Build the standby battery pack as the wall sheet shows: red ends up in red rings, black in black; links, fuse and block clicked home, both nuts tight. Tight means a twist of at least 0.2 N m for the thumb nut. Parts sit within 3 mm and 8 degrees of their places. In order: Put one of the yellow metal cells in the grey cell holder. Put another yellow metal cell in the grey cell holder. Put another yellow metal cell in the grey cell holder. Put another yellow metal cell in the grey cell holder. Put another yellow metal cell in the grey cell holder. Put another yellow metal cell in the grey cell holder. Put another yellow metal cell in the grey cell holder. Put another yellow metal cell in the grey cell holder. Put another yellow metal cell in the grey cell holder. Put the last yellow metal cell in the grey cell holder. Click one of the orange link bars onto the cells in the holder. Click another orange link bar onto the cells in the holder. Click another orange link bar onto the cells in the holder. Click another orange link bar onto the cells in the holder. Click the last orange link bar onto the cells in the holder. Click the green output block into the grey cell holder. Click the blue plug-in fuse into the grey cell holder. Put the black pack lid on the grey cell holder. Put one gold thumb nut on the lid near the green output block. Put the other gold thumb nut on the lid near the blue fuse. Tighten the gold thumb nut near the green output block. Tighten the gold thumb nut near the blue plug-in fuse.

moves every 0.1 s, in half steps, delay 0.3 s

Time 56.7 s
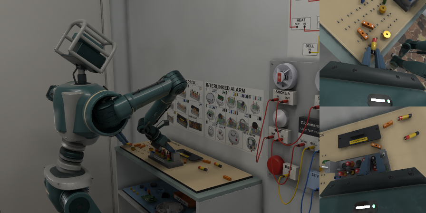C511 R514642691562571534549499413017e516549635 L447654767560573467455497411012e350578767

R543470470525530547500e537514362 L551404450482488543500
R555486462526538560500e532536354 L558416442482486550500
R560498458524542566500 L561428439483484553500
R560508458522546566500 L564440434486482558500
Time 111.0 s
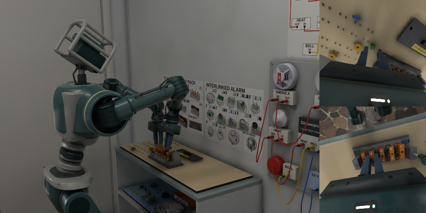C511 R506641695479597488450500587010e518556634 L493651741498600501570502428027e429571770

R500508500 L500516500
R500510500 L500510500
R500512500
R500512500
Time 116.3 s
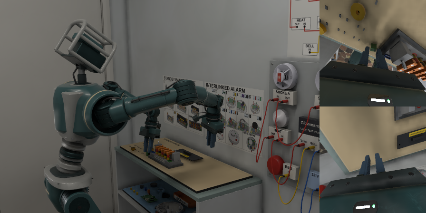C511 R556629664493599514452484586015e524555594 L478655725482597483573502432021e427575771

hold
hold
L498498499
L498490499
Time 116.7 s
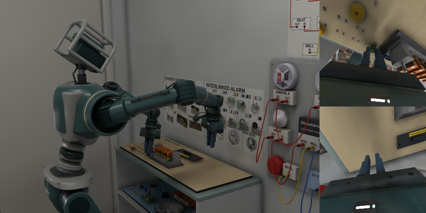C511 R556630664493599514452484586015e524555594 L478656725482597483573502432015e428576771

L499478497
L496460483501504498500
L494446465507508497500
L501438439512514496500
L517436418518520495500
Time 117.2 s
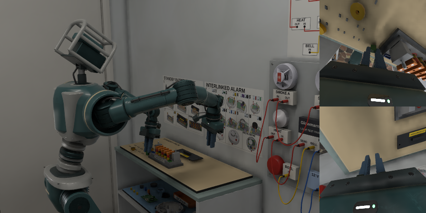C511 R556630664493599514452484586015e524555594 L478654725482597483573502432015e427575771

L534442403522524495500
L546454396523524494500
L557468396522524495500e600468393
L564480401519520496500e588476385
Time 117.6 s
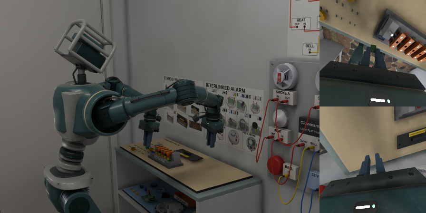C511 R556629664493599514452484586015e524555594 L479642714484598492566505425015e434567767

Re498494503 L567492410514514497500
L567504426507508497500
L561512449501504498500
R499500502 L551520469
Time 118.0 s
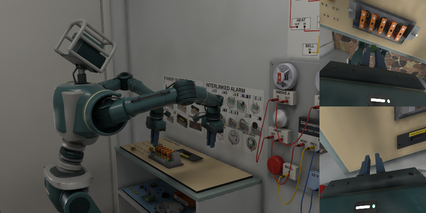C511 R556630664493599514452484586015e524555594 L490635693487599511554516417015e454560746

L535528487
L520534499
L508530503
L503522502
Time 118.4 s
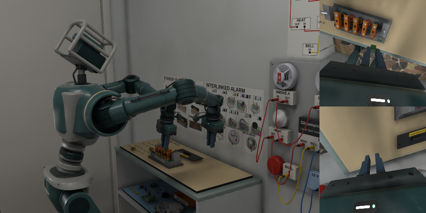C511 R556629664493599515452484586015e524554595 L503637682488598515550519416015e463563730

L500512500
L500504500
hold
hold
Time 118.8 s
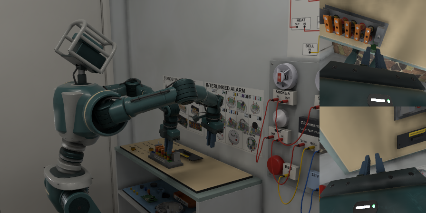C511 R556629664493599514452484586015e524554595 L505642681489598515550519416015e464567728

hold
L502506501503500499500
L505514503
L505516503
L505514503
L502512501
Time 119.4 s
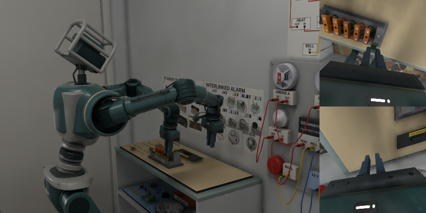C511 R556629664493599514452484586015e524554595 L505643681489598515550519416015e465568728

L500510500
L500508500
L500508500
hold
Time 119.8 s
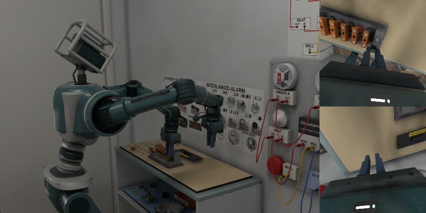C511 R556629664493599514452484586015e524554595 L506646682489598516550519416015e465569727

L499502494
L498500492
L498500489
L500500493493500503500
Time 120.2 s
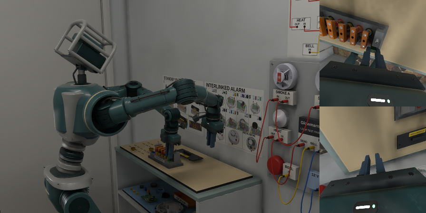C511 R556629664493599514452484586015e524554595 L506648682489598516550519416015e465570727

L499502497486500507500
L502504501477500509500
L502504504472500510500
L503506507472500510500
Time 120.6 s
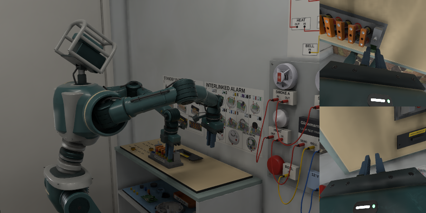C511 R556629664493599514452484586015e524554595 L506648680489598516550519416015e465571726

L502506508475500510500
L503504507484500506500
hold
hold
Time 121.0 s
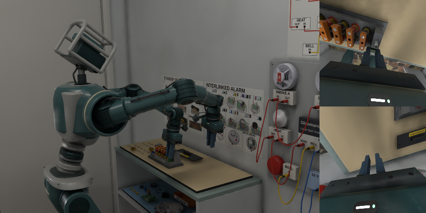C511 R556629664493599514452484586015e524554595 L506649681481598497549507413015e463575732

L501502503
hold
L501506503
L501512503
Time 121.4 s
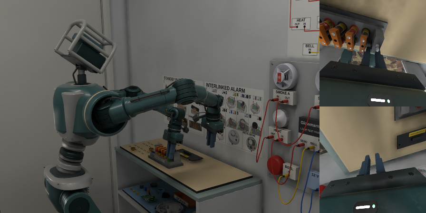C511 R556629664493599515452484586015e524554595 L506649681478597489549502413015e462578734

L501518503
L501522503
L501522503
hold
L501514503
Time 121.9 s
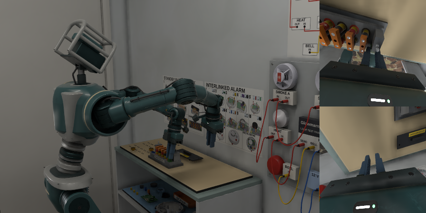C511 R556629664493599515452484586015e524554595 L506649681478597489549502413015e462578734

L501506503
L501500503
L501494503
hold
L501494503
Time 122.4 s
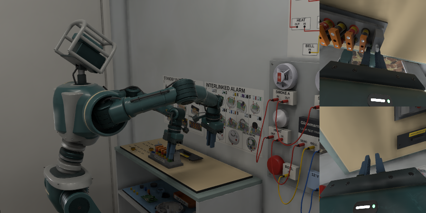C511 R556630664493599514452484586015e524554595 L506649681478597489549502413015e462578734

hold
hold
hold
L501500503
L501502503503500499510
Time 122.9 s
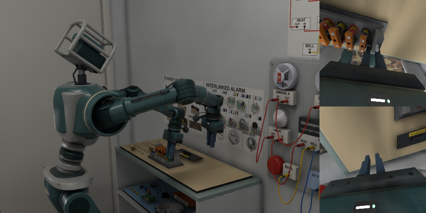C511 R556629664493599514452484586015e524554595 L506649681478597489549501413015e462578734

L501502503503500499505
L500500500
L500492500
L499478497
L499462497
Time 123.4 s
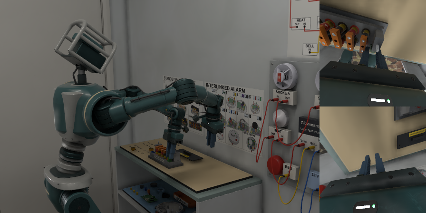C511 R556629664493599514452484586015e524554595 L507649682478597490549502413020e462578734

L499452502500502500500
L497456519498510499500
L495466542496522495497
L491476573497534491500
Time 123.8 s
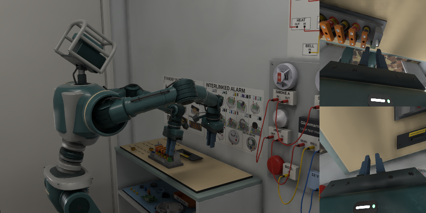C511 R556629664493599514452484586015e524554595 L507643682478597490549502413020e462575734

L488482597496544488500
L487488613496552488500
L484496621496556488500
L484502625499558487500
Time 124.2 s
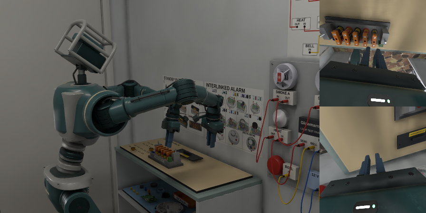C511 R556629664493599515452484586015e524554595 L505637692481598492533498405017e459571741

L484508628499558487500
L483512627500558488500
L483518627500558488500
L483524622502558489500e442504541
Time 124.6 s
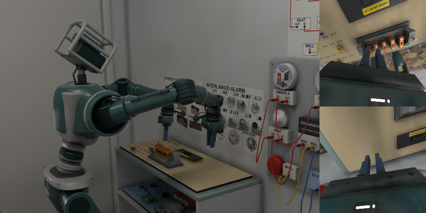C511 R556629664493599515452484586015e524554595 L502636714486599495498494400017e447570757

L484530618503556492500
L485532605503550492500
L486536588503542492500
L489534569503534495500
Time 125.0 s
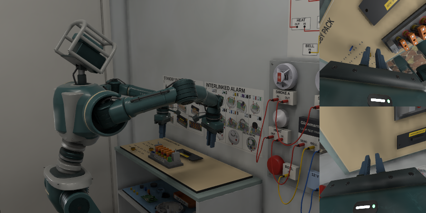C511 R556630664493599514452484586015e524554595 L498640743493600498453495412017e433572767

L492534550502526497500
L497528531502516497500
L498520518501508498500
hold
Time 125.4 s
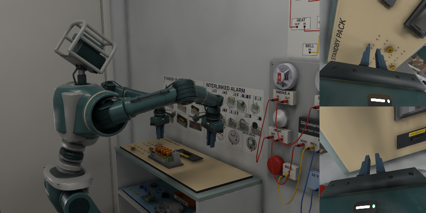C511 R556629664493599514452484586015e524554595 L495647760497600500430498429017e425575772

hold
L501500498
hold
hold
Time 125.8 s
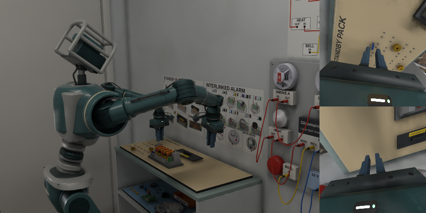C511 R556629664493599514452484586015e524554595 L495651763498600501426499433017e424577773

hold
L500508500
L500518500
L500526500
L500528500
L500524500
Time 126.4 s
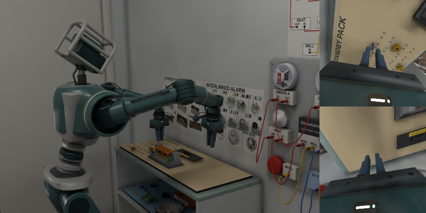C511 R556629664493599514452484586015e524554595 L495651763498600501426499433017e424577773

L500516500
L500510500
L500506500500498500483
hold
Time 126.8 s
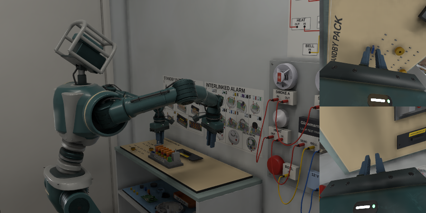C511 R556629664493599514452484586015e524554595 L495656763498600501426499433017e425580772

hold
hold
L500498500
R498500506501494498500 L500490500
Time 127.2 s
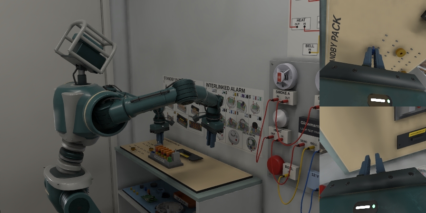C511 R556629664493599514452484586015e524554595 L495658763498600501427499432006e425580772

R493500515499486497506 L496480495
R485502531499472494500 L481470481499502497500
R479504548498460492500 L464464463500504496500
R471506567498446492500 L452458441501506491500
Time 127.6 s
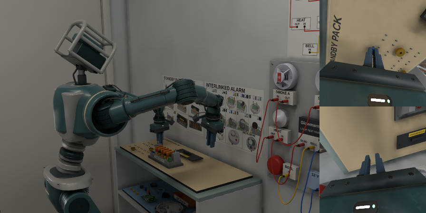C511 R556629665493599515450484585016e524554595 L495657763498600501427499432005e425580772

R465508580497434491500 L445458419500508488500
R461512587498426489500 L447462402501510484500e458478513
R458514592498424489500 L452468390502514482500e477480506
R459520593497424491500 L462476385503516481500
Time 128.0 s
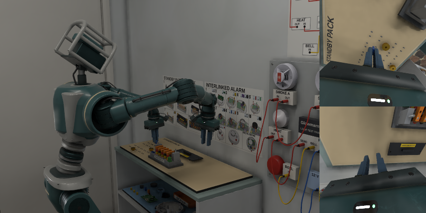C511 R552630674494599512429488569021e524555603 L489650756502600501425503434005e418576775

R459526593495424492500 L473486390504516479500
R461530589495424492500 L492498405504514479500
R462534585495428492500 L508506422505512482500
R468538575496438495500 L523514446503510485500
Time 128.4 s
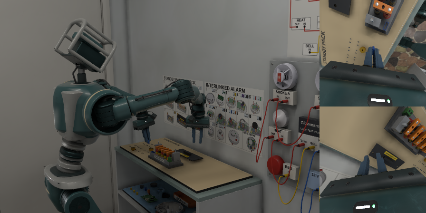C511 R543634695497600506401496516021e523558621 L478643731518598503420516443005e412572777

R474542562496448495500 L534516470502508489500
R482542546498460496500 L531516489502504494500
R487538532498470499500 L522510500502502497500
R494530517498482499500
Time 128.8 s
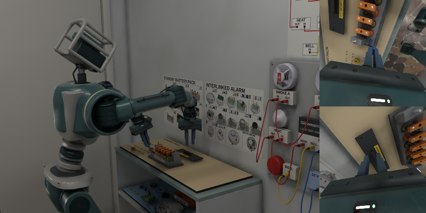C511 R537640710499600501404499472021e517566640 L480644718529596504418527449005e420575774

R496520509
R499510502501498498500
R500504500
hold
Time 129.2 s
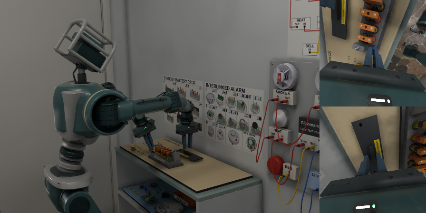C511 R534648717500600499413499451021e512573649 L485646717532595504418530451005e423577773

hold
hold
R500508500 L503506502
R500516500 L507510504501500498500
R500524500 L507510504
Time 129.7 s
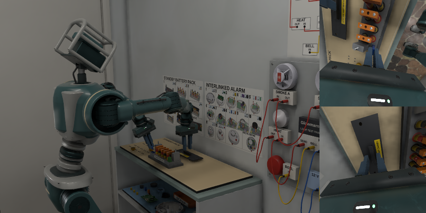C511 R533649718501600499413500450021e512574649 L484646717532595504418530451005e423577773

R500524500501498503500 L505506503
R500522500 L503506502
R500516500500500500500 L502508501
R500510500 L500510500
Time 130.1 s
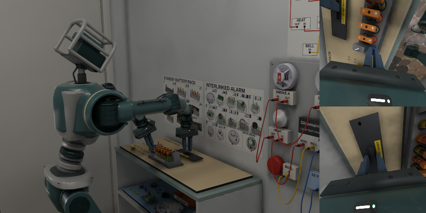C511 R534652718501600499413500450021e511576650 L485647717533594505418531452005e423578773

L500508500
L499504502
L496502502
L493502503
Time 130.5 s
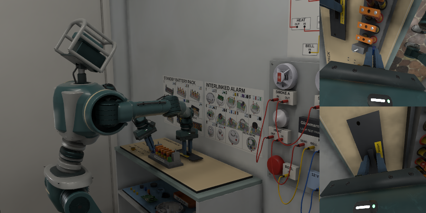C511 R533656718500600499414499450021e511578650 L486649717533594505418531452005e423578773

L492502505e496492502
L496502502499500509500
L496502502499500521500
L499504502498500529500
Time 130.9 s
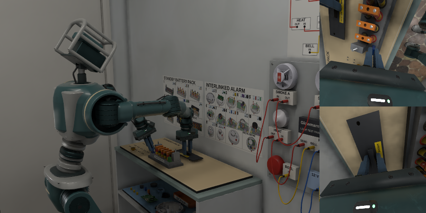C511 R534656718500600499414500450021e511578650 L485650718533594505418531452005e423579773

L499506502497500534500
L502508501498500537500
L504508500497500534500
L503506499498500522500
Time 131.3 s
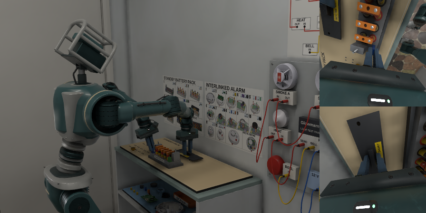C511 R534656718500600499413500450021e511579650 L485650718519598503415518451005e426577772

hold
hold
L500512500
L500520500
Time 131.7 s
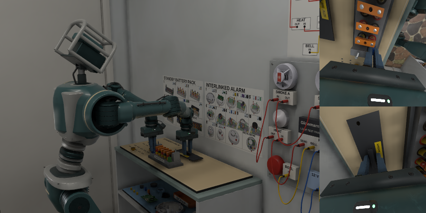C511 R533656718500600499414500450021e511579650 L486651718500600501413500451005e433576768

L502528501
L502536501
L502536501
L502534501
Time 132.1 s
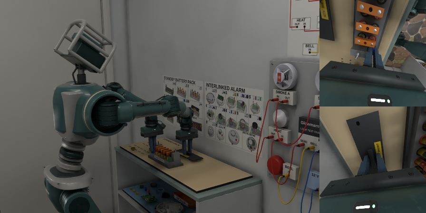C511 R533655718500600499414500450021e511579650 L486651718500600501413501451005e433576767

L500522500
L500510500
L502502501
L502496501
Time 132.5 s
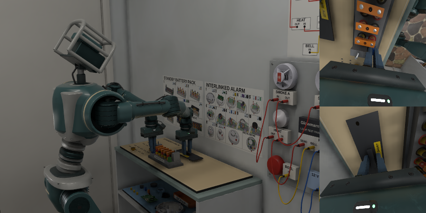C511 R533655717500600499414500450021e511579650 L486651718500600502413501451005e433577767

hold
hold
hold
hold
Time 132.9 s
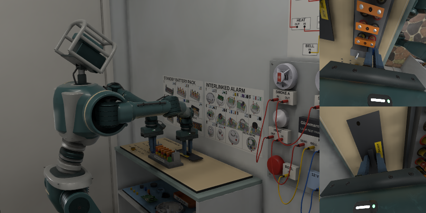C511 R534656718500600499413500450021e511579650 L486651718500600501413500451005e433577768

hold
L500500500
R500500500500500500478 L500502500501500498510
L500502500500500500506
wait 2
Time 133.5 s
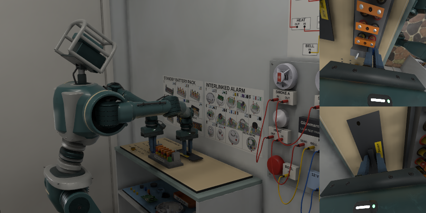C511 R534656718500600499413500450021e511579650 L486651718500600501413500451005e433577768

hold
hold
L500500500
L500490500
